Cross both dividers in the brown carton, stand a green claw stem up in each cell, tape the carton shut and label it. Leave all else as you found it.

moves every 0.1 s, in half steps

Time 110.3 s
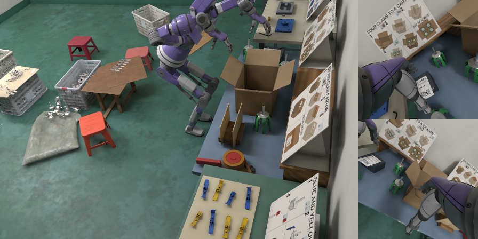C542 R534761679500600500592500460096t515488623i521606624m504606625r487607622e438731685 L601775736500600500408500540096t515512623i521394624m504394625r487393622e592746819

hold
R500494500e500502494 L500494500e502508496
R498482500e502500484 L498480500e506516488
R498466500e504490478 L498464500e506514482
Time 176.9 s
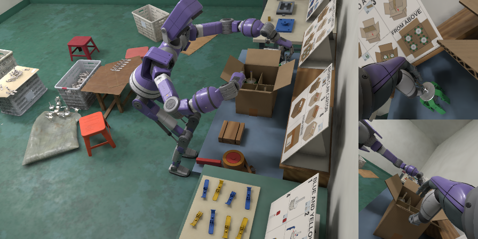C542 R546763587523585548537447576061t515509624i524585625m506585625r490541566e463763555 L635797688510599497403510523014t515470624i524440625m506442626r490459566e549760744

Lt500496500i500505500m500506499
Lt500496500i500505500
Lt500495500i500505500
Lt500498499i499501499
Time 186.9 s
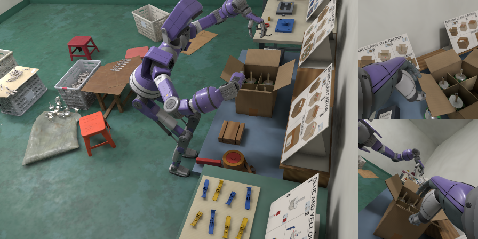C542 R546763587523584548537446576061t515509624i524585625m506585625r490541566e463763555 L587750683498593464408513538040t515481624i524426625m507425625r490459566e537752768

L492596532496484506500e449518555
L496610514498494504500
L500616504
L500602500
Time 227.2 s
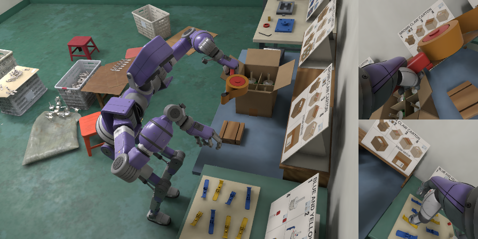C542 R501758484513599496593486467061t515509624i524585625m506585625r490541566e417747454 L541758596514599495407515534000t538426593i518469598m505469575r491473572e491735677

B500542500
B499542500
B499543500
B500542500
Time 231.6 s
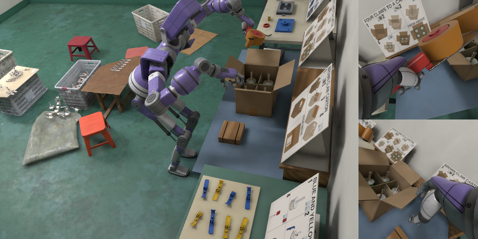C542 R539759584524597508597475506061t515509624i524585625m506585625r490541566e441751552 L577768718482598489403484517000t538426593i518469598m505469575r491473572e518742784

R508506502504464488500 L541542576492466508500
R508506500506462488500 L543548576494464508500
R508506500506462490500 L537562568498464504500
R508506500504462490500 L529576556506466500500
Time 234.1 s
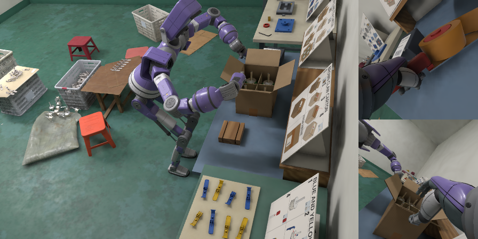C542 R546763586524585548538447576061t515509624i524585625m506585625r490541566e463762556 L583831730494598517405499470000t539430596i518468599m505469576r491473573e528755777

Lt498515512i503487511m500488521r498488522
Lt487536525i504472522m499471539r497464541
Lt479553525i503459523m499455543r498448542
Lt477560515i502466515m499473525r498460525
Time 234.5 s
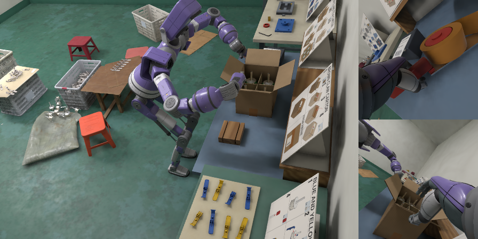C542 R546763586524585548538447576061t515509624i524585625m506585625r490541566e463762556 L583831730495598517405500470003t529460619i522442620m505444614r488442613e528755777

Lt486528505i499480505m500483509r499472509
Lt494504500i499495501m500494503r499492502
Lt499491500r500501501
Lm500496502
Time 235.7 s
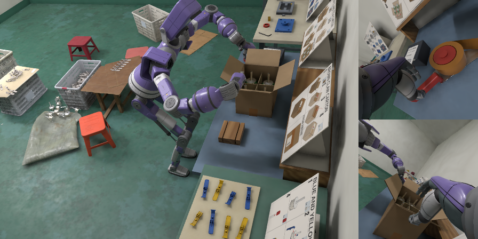C542 R546763586524585548538447576061t515509624i524585625m506585625r490541566e463762556 L583814727495599516403499475036t515477624i521428625m504426625r488425622e526750779

L505414436498532502500
L513420432496532498500
L527426432492528494500
L537430430488526488500
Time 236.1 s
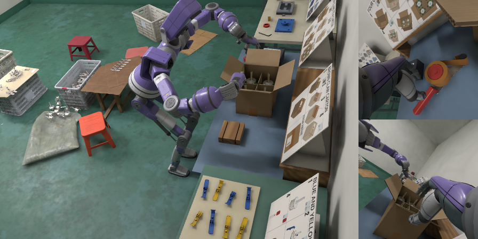C542 R546763586524585548538447576061t515509624i524585625m506585625r490541566e463762556 L586797713500599514400500497040t515481624i521426625m504426625r488425622e529745775

L549438433484524484500e518478476
L557444433482522480500
L559448435482520478500
L555450433484518480500
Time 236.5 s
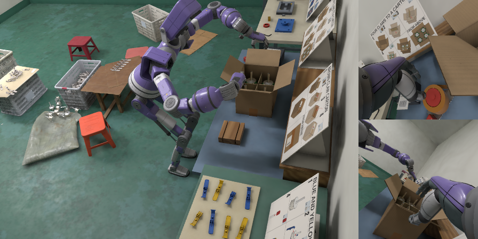C542 R546763586524585548538447576061t515509624i524585625m506585625r490541566e462762556 L598784699514599501402514513040t515481624i521426625m504426625r488425622e534742770

L549452427488520482500
L539456422492520484500
L523468432496516490500
L510480452500512494500e516486470
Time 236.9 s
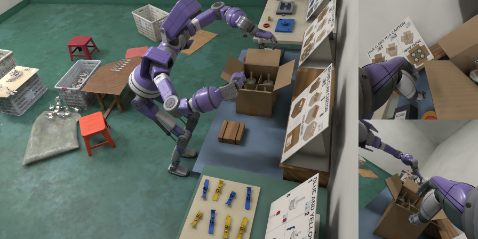C542 R546763586524585548538447576061t515509624i524585625m506585625r490541566e462762556 L606775683524597493406525524040t515481624i521426625m504426625r488425622e539740762

L504490474
hold
hold
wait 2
Li500499500
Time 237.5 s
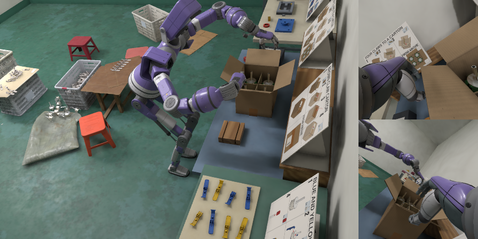C542 R546763586524585548538447576061t515509624i524585625m506585625r490541566e462762556 L607774680525597493407526527040t515481624i521426625m504426625r488425622e540738759

Lt515495501i501489500m500495501
Lt541473493i502468496m499478503r499488501
Lt552452477i504449486m499452498r498471499
Lt538436460i505446474m500438485r496443485
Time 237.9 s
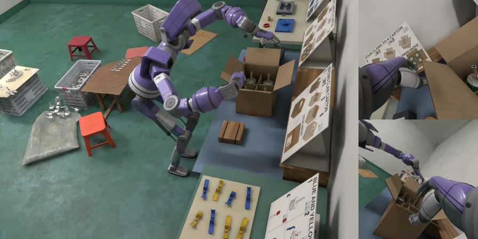C542 R546763586524585548538447576061t515509624i524585625m506585625r490541566e462762556 L607774680525597493407526527047t563449613i523385618m503392628r486405623e540738760

Lt501436454i504467480m501450480r496448480
Lt489459469i502485488r497463478
Lt486478481i501494494m500487488r499489491
Lt495494495i500504503m500497497r500499499
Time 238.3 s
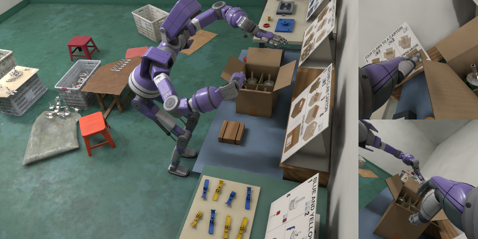C542 R546763586524585548538447576061t515509624i524585625m506585625r490541566e462762556 L607774680525597493407526527027t559398575i526361601m504353608r483359602e540738759

Lt500501501i498527512m500516509r501512508
Lt505506505i497548509m500545514r503533513
Lt504505505i497547501m500556504r503550506
Lt505505503i499532492m500545494r503547496
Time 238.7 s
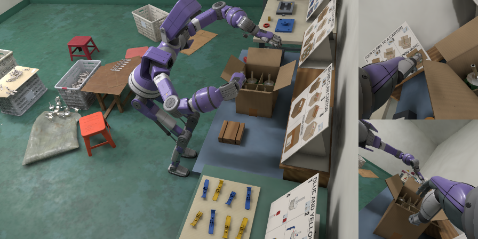C542 R546763586524585548538447576061t515509624i524585625m506585625r490541566e462762556 L607774680525597493407526527000t561401577i523405611m504393620r485393615e540738759

Lt503503502r501527493
hold
Lt501502501m500502499r500504497
R502502504 L500502496
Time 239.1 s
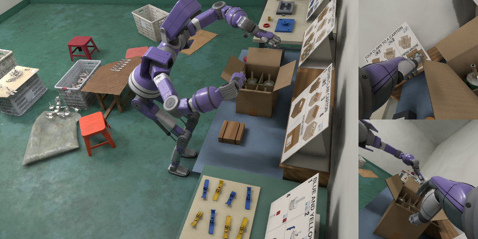C542 R546763586524585548538447576061t515509624i524585625m506585625r490541566e462762556 L607774680525597493407526527000t564404579i523419605m504416612r486421607e540738759

R504516514 L496512482500502500500
R508532528 L492518466500504500500
R514536544500498500500 L487502450500506500500
R519524556498498500500 L481478442500510500500
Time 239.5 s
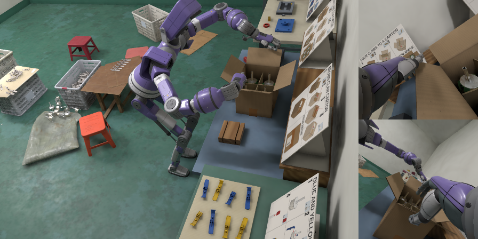C542 R548769593523585548537447576061t515509624i524585625m506585625r490541566e463765557 L605775672525597492408526530000t564405580i523419605m504416611r486422605e543739756

R523496562492496504500 L473464434500520500500e512478464
R523468564486494508500e548470510 L469466430500530500500e508478470
R527456568480492508500 L469478432500534500500e508484472
R529464574476494508500 L473490436500536500500i500501500
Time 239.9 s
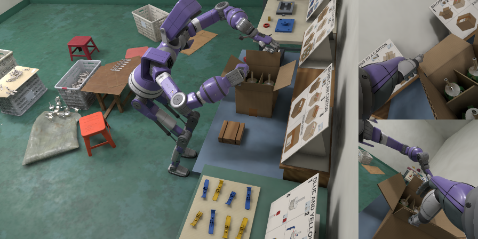C542 R553764606517591539536458583064t516506624i524585625m506585625r490541566e471761559 L599769658523597487416526548000t564405580i523419605m504416611r486422605e545735749

R531478578476496510500t499502500 L475506438500538500500
R531494578478498510500t499503500 L477520442500538500500
R531510578478498510500t499504500 L481534448498538500500
R529524574476500510500t499505500 L482544454498538500500
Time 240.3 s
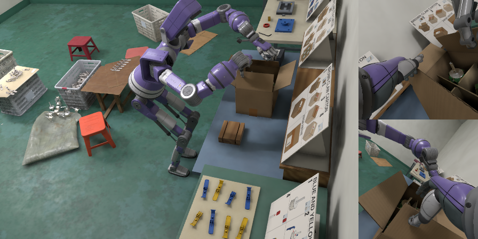C542 R559764622509597523537475590065t515505624i524585625m506585625r490541566e485755566 L594774646518597481432526569000t564405580i523420605m504416611r487422605e547737745

R527540568476500510500t500506500e550480537 L486556462500538500500
R525552562478500508500 L492560472500536500500i501500501e506524490
R521564552478500508500t500507500 L498558484500532500500
R518568542480500508500t500507501 L502546492500526500500
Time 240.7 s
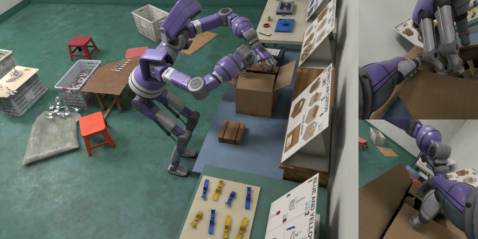C542 R564775633502600506538494592064t514506624i524585625m506585625r490541566e494752574 L592785641513596477451526583000t564405580i523420605m504416611r487422605e548743742

R512566528486500506500 L502532498500516500500m501500500
R508554516492500504500t501507501 Li500500499
R504532506496500500500 Lm501500501
hold
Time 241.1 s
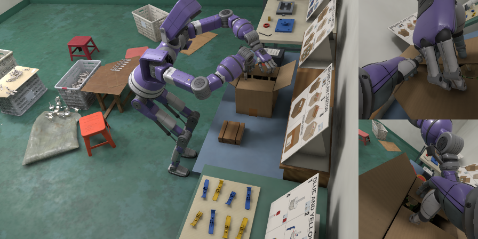C542 R565783636500600500538500593059t515510625i524585625m506584625r490541566e498754577 L592788640512596477455526585000t564405580i523420605m505416611r487422605e549745742

R500508500500500500500
Rt500503499m500502500
Rt500502499
Rm500503501
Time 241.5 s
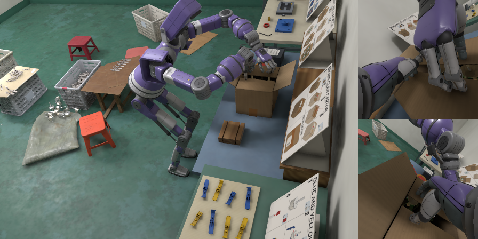C542 R565784636500600500538500593058t515511624i524585625m506585625r490541566e498754577 L592788641512596477455526585000t564405580i523420605m505416611r487422605e549745742

Rt501500500 L506488504
Rt501499500i499501500 L514470508500496500500
Rm501502501 L534450506498490500500
Rt501499500 L560438499496482496500
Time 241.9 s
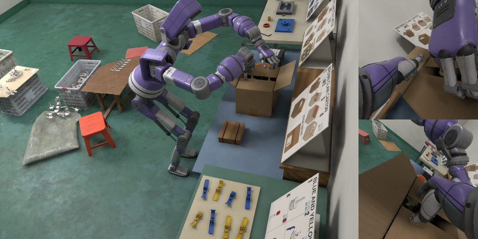C542 R565783636501600500538500593059t515511624i523585625m506585625r490541566e498754577 L596782642513596477452527584000t564405580i523420605m505416611r487422605e549743742

Rt501498500 L580438489494478494500
Ri501500500m500503500 L588442481492474494500e509478450
Rt500497500 L596458475492474496500e511484432
L602476469494474496500e509492414
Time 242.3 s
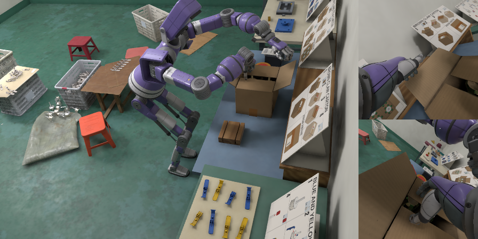C542 R565784636501600500538500593060t515510624i524585625m506585625r490541566e498754577 L617769638521595475438533571000t564405580i523420605m505416611r487422605e550739731

Rt500497500 L592504467498476496500
L570532473500480496500
Rt500497500 L536556486500488498500
Rt500497500 L500564502
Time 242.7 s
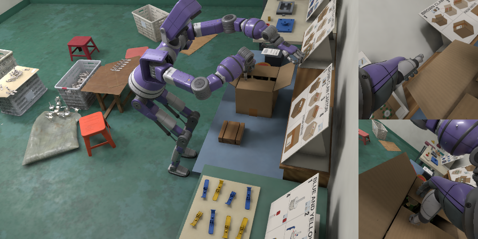C542 R565784636500600500538500593061t515509624i524585625m506586625r490541566e498755577 L628776633524594477430533564000t564405580i523420605m505416611r487422605e551742716

Rm500502501 L472540516500504498500
Rt500497501 L454500526500514498500e499492564
L444472527500524500500i500506500e493484570
L440458531500530500500i500507500e493484566
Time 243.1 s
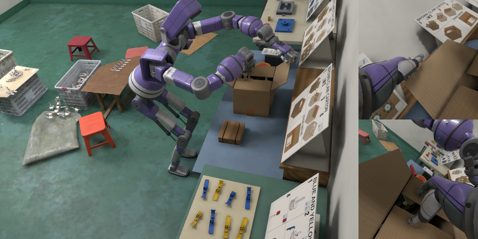C542 R565783636500600500538500593065t516506625i524585625m507587626r490541566e498754577 L620774638523594473438535570000t564405580i522414605m505416611r487422605e551742728

Rt499499500i500499500 L436464533502534502500i500508500
R500504496t499505499i499497500m500497499r500500499 L430478537504536502500i501510500
Rt499510499i499495500m500495499r500500497 L426500541508536504500i501511500
Rt500512499i499495500m500494499 L428512541508534504500i501509499
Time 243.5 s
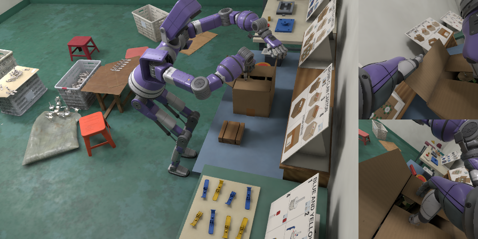C542 R565784636500600500538500593058t515510624i523582625m507584625r490541564e498754577 L606770646516594471456533583000t564405580i523422605m505416611r487422605e549742741

Rt500511500i500497500m500494500r500500497 L434524539506530504500
Rt500504500i500499500m500498500r500500497 L444544533506526504500i500503499
Rt500499500i500501500m500501500 L464562526506518504500i500501499e492524528
Rt500497500r500500497 L482574516506512504500e496524514
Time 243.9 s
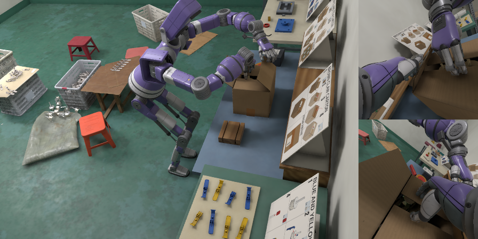C542 R565784636500600500538500592050t516516624i523581625m507582625r490541561e498754577 L596779652510596473469529591000t564405580i523423604m505416611r487422605e546747750

Rt500496500i500502500m500503500r500501499 L496570510506506502500i500499500
Rt500495500r500501500 L504552504i500499501
Ri501503500r500500502 L506536502504502502500i500498502
Rt500496500r500499503 Li500498502
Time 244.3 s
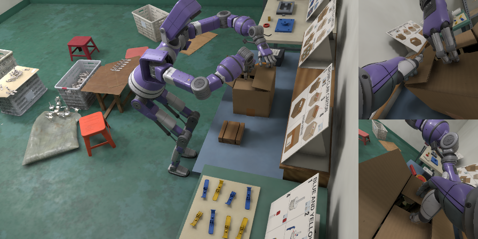C542 R565783636500600500538500593055t515513624i523582625m507584625r490541561e498755577 L595787653508596474471527592000t564405580i523422605m506416610r487422605e546751750

L504514500i500498501m499500501
Rt500497500r500500502 Li500498500
Lm499500502
R498494498m500501500r500500501
R492474500r500500501
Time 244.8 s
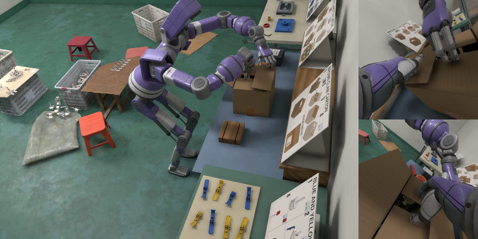C542 R565783636500600500538500592056t515512624i524583625m507584625r490541563e498754577 L595787653508596474472527592000t564405580i523420605m505416610r487422605e546751750

R480448504 Lm499500503
R468422506t500498500i500501500r500500503e488460488
R450422505504500500500e474462476
R428438501508502498500 Lm499500503
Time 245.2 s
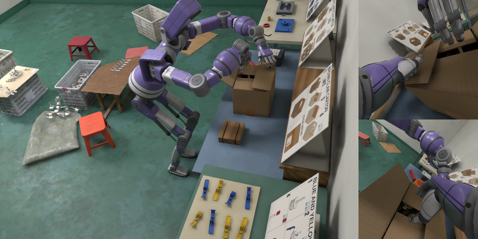C542 R560771637501600500538500592060t515510624i524585625m507585625r490541565e495748575 L595787653508596474472527592000t564405580i523420605m505416610r487422605e546751750

R408462495510502496500
R400484491512502496500
R394494489514502496500
R394498489514502496500e407512445
